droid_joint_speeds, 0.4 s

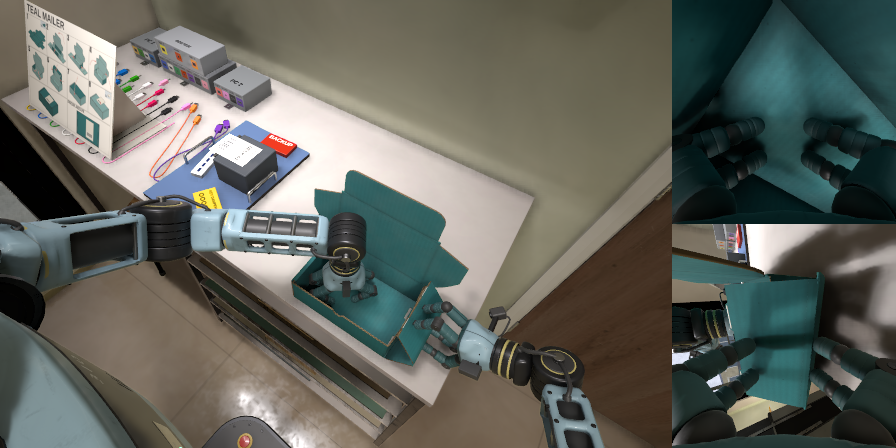R joints 50 47 -71 69 -41 67 -102, 492 -143 941, -6 90 -42, 3 -42 -91, 52, tips 19 -34 117, 19 35 117, -19 35 117, -19 -34 117. L joints 50 13 -67 76 -131 90 9, 478 32 866, 0 0 -100, 69 -72 0, 33, tips 18 24 109, 19 -24 109, -19 -24 109, -19 25 109. Torso joints 785. Base. Camera 177 -160 1591, 49 36 -80, 62 -78 3

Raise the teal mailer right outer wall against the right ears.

[0.13, 0.22, -0.16, 0.66, -0.37, -0.60, 0.37, 0.54, 0.000, 0.000, 0.000, 0.000, -0.001, -0.002, 0.000, 0.000, 0.000, 0.000, 0.000, 0.000, 0.00, 0.00, 0.00, 0.00, 0.00, 0.00, 0.00, 0.69, 0.000, 0.000, 0.000, 0.000, 0.000, 0.000, 0.000, 0.000, 0.000, 0.000, -0.003, -0.001, 0.001, 0.000, 0.000, 0.000]
